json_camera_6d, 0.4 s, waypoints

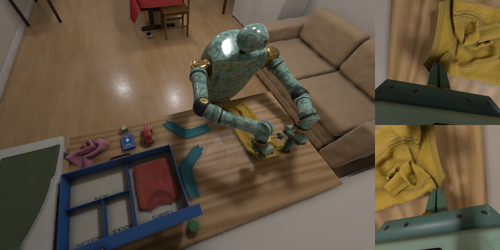R 390 164 895, 27 69 68, 30 61 -73, 2. L 540 126 928, -15 79 60, -31 -61 73, 2. Base. Camera 1677, 4 -54 -84
{"right": {"position": [0.390, 0.164, 0.895], "rotation": [0.916, -0.398, 0.044, 0.300, 0.609, -0.734], "gripper": 0.002}, "left": {"position": [0.540, 0.126, 0.928], "rotation": [-0.940, 0.072, -0.334, -0.307, -0.610, 0.731], "gripper": 0.002}, "base": [0.000, 0.000, 0.000]}

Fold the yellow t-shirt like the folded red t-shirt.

{"right": {"position": [0.382, 0.133, 0.871], "rotation": [0.905, -0.418, 0.080, 0.285, 0.455, -0.844], "gripper": 0.000}, "left": {"position": [0.543, 0.093, 0.906], "rotation": [-0.952, 0.043, -0.304, -0.289, -0.455, 0.842], "gripper": 0.003}, "base": [0.000, 0.000, -0.001]}
